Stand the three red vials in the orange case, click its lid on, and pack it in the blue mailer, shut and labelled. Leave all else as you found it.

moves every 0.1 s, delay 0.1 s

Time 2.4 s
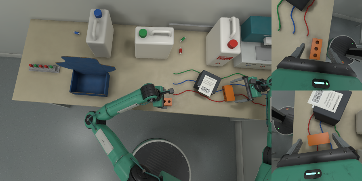C579 R645746297450586495491500600110e671717208 L544747284551586497494500400085e440742252

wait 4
R500498497 L500498498
hold
hold
L500499498
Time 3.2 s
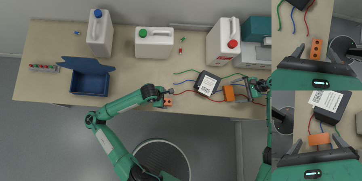C579 R645745296450586495491500600110e672717207 L544746283551586497494500400085e440742252

hold
L500500498500500500495
R500506499 L501506498
R499514500 L501514498
R499521500 L501520498500501500500
R499523500 L501523498
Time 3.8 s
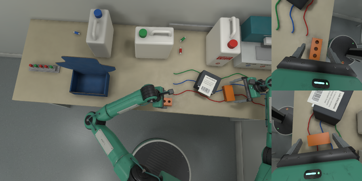C579 R644749297450586495491500600110e671718207 L544749283552586497494500400080e439743251

R499523499 L501523498
R500521498 L500522498
R500517498501500500500 L500518498
R500514499 L500514498
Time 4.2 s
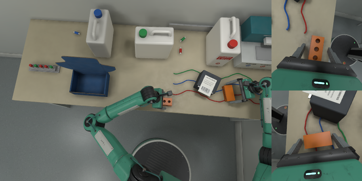C579 R644758297450586495491500600110e670723207 L545759283552586496493500400080e437746247

R500508499 L500507499
hold
L500499499
R501498498500500500475 L500499499501500500460
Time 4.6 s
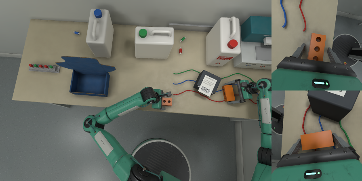C579 R644763297450587496491500600110e670725206 L544764283552586496493500400080e437747246

L500499499500500500460
L501498499500500500470
hold
hold
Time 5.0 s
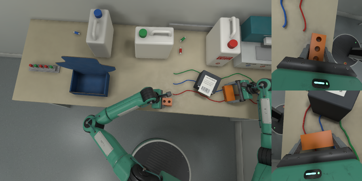C579 R644762297450587496491500600099e670725206 L544764283552586496493500400049e437747246

hold
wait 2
R500491499 L500490499
R500481499 L500479499
R500469498 L500468498
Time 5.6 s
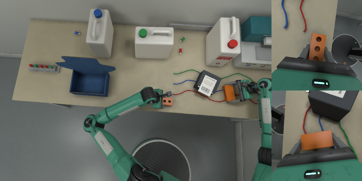C579 R644760297450587496491500600099e670724206 L545761283552586496493500400049e437746246

R500463497500501500500 L502461497
R499460496500503500500 L504458495
R499460493500506500500 L506458492500499500500e517495518
R498457490500510500500e511492493 L510455487
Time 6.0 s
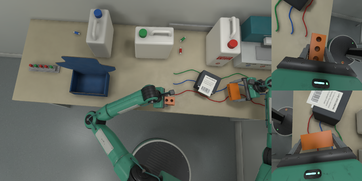C579 R644745296450587497494500600099e672718207 L545745282551586497493500400049e440742252

R497454487500513500500 L513454484500499500500
R496453485500516500500 L513458484500499500500
R495450484500517500500 L511466486
R495449483500518501500 L507476489500499500500e514489514
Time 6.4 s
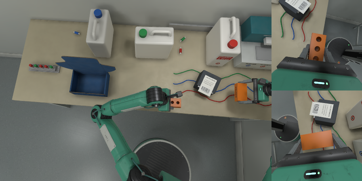C579 R642726291451587508515500599099e679714202 L550728276551586498496500400049e449739261

R496450483500518501500 L504484493e505489508
R496450484500518500500 L502491496e501493504
R496450484500517500500
R496451484500517500500
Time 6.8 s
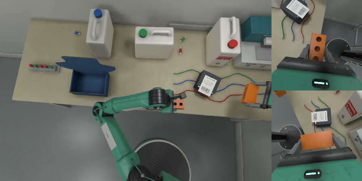C579 R640705285455587520540500592099e685707197 L552722273551586498496500400049e452734265

R496453485500517500500
R497459486500515500500
R498467488500512500500e505474493
R499477492500508500500e505479492
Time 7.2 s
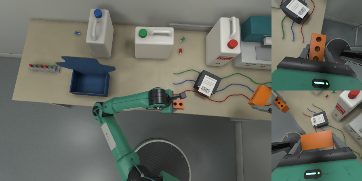C579 R639686279460587530560500580099e687698195 L551722273551586498496500400049e452734265

R500485494500505500500
R500492496
R500497498
hold
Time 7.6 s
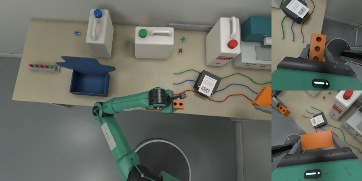C579 R638681277462587533565500576099e689691192 L552722274551586498496500400049e452734265

hold
hold
B499503501
B498508502
B496515504
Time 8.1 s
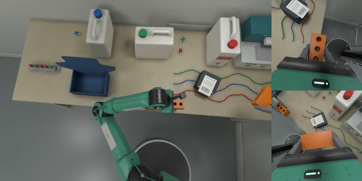C579 R638681277462587532565500576099e688691193 L551722274551586498496500400049e452734265

B495521506
B493527507
B492532508
B490537510
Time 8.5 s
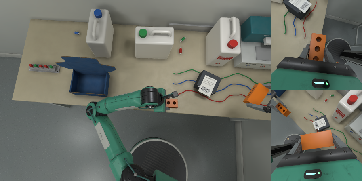C579 R628681281462587532564500577099e679691197 L541722275551586499498500400049e441734265

B489542512
B488547513
B487552514
B485556515
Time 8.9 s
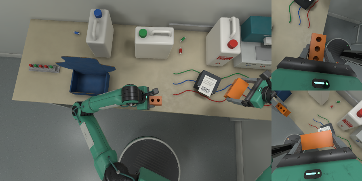C579 R605681287461587531561500579099e660691205 L519722279551586501501500400049e420734265

B484560516
B483563517
B483566518
B482568519
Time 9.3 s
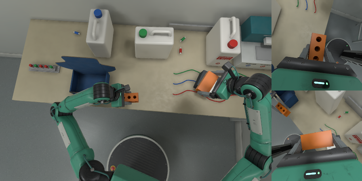C579 R573681295459587529557500582099e631691215 L487722282551586503506500400049e388734264

B481570519
L500499499 B481572519
B481573520
B481573520
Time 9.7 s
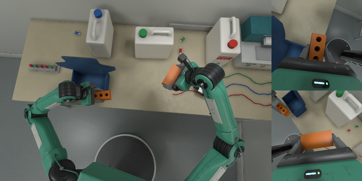C579 R534681302458587526553500585099e597691226 L449722285551586506511500401049e352734261

B480572520
B481572519
B481571519
B481569519
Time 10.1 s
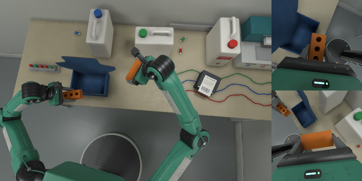C579 R493681307456587524548500588099e560691235 L409722285551586509517500402049e314734256

B482567519
B483565517
B484562516
B485558516
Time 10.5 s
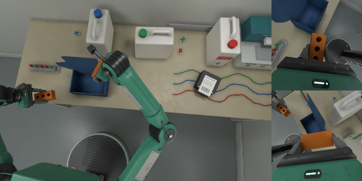C579 R455681310455587521543500590099e526691241 L372722283550586512523500403049e279734249

B486553515
B487549513
L502499499500500500500 B488545512
B490540511
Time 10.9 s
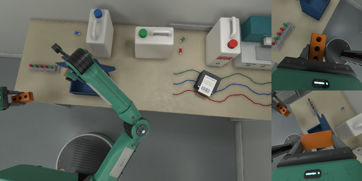C579 R424681310454587519539500592099e498691245 L343722280550586514527500404049e251734242

B491534510
B493529508
B494523506
B496517504
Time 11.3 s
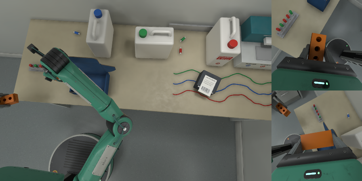C579 R403681310454587518536500593099e480691247 L323722278549586515530500405049e233734237

B497511503
hold
hold
hold
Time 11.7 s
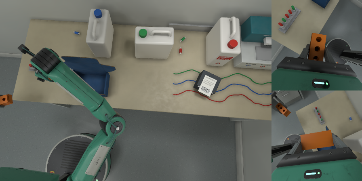C579 R397681310454587518535500594099e473691247 L317722277549586516531500405049e226734235

hold
hold
R501501496500503500500 L506503503
R503505492500506500500 L514509509500499500500
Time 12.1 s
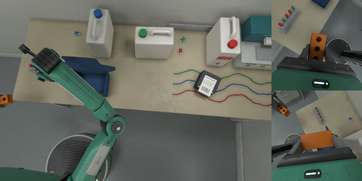C579 R397681310453587518535500594099e473691247 L317722277549586516531500405049e226734235

R506510488500511500500 L524515516500498500500
R506512485500514500500 L531520521500498500500
R507514483500516500500 L535524524501498500500
R507515482500518500500 L536525526501498500500
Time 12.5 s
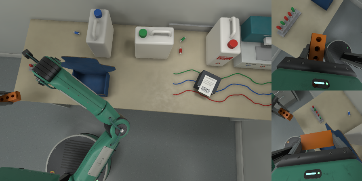C579 R399685306457587524549500587099e479694244 L326728283549586516532500405049e234739241

R507515481500518500500 L537525526500497500500
R507515480500518500500 L537525526500497500500
R507515481500518500500 L535525525501497500500
R507515481500518500500 L531522523
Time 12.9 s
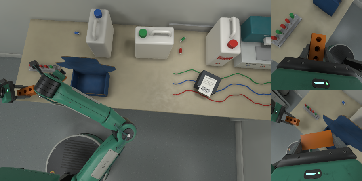C579 R401692298464587535570500572099e486697239 L342739295548586518536499407049e247745249

R507515481500517500500 L525518518501498500500
R507514482500517500500 L520515514
R505512484500514500500 L515514511
R504509487500511500500 L512516508500499500500
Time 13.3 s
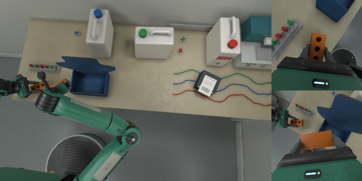C579 R404699291474586543586500551099e491699235 L353748303548586520538500407049e256748253

R503506491500508500500 L508518506
R502503494500506499500 L506519504
R501501496 L503520502
L501520500e502512493
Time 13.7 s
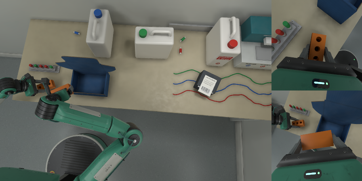C579 R406702287480586546592500539099e493699234 L357756306547586520539500408049e260751253

L500516499
L500512499
L499506500
L499502499
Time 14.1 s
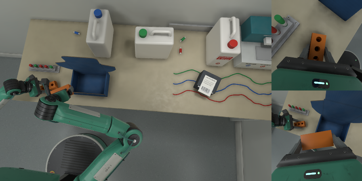C579 R406702287481587546592499539099e493699234 L358763306548586520539500408050e260755250

hold
hold
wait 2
R499499500
R498499500
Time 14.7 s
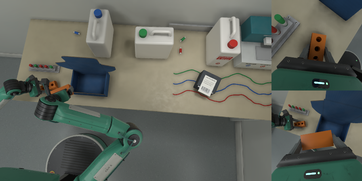C579 R406702287481587546592500539099e493699234 L358763307548586520539501408050e259755250

hold
hold
hold
L500499499500500500500
hold
hold
hold
L500499499500500500516
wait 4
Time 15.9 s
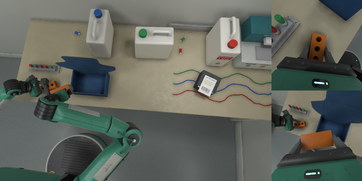C579 R405702287481587546592499539099e492699234 L358763307548586520539501408049e259755250

hold
hold
hold
L500496499
L500489499
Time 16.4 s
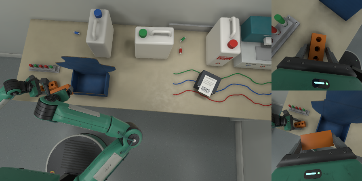C579 R405702287481587546592499539099e492699234 L358763307548586520539500408065e259755250

L500479500
L500468503
L498463511500500498500
L496467526501499496500
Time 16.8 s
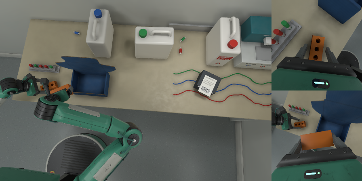C579 R405702287481587546592499539099e492699234 L358755307548586520539501408065e260751253

L495475540501499496463
L495483548502500496500
L497489548502500497500
L499495543501500498500
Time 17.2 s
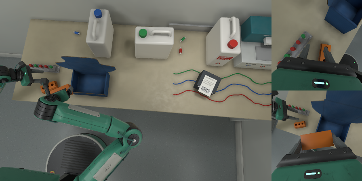C579 R405702287481587546592499539099e492699234 L356744322552583522539499408040e264744259

R500499498 L501497533e519492511
L501499523
L501500513
L500499505501499500500
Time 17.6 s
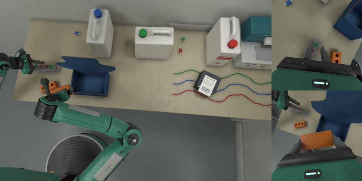C579 R405702287481587546592499539099e492699234 L356743338553582522539499408028e271740263

hold
hold
hold
hold
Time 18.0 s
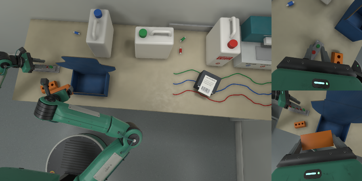C579 R405702287481587546592499539099e492699234 L357743339553582523540500408028e271740264

L495507500
L491514500501501500500
L491519499
L494520499
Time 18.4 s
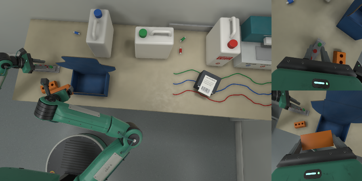C579 R405702287481587546592500539099e492699234 L354747339554581523539500408028e270741263

L497518499
L499514499
L500507499
hold
